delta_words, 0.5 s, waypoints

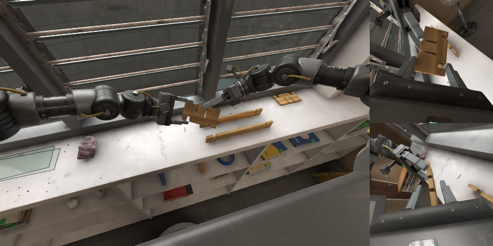R 88 419 428, -87 47 -16, 21 64 74, 44. L 9 442 414, 85 45 28, -22 77 -59, 74. Base. Camera 613, 0 78 63, 100 0 0

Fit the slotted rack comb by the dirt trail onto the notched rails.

R left 15 down 8 near 3 tipaway 0 close 43 L right 0 tipaway 0 close 10 B500500500
